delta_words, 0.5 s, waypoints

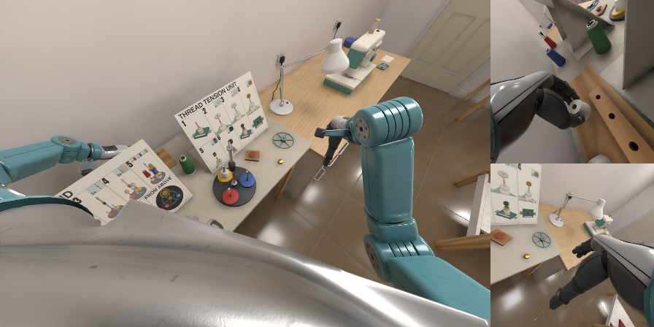R 247 388 308, 0 100 0, 30 0 95, 96, tips 15 -12 123, 21 106 124, 4 106 125. L -496 608 384, -1 100 0, -65 -1 -76, 28, tips 15 -23 124, 24 -66 126, 6 -66 125. Base. Head 17 58. Camera 1532, 0 84 54, 100 0 0

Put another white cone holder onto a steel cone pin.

R right 0 L right 141 up 75 away 46 cw 32 tipright 1 close 15t501487497i499508498m500505498 B500500500
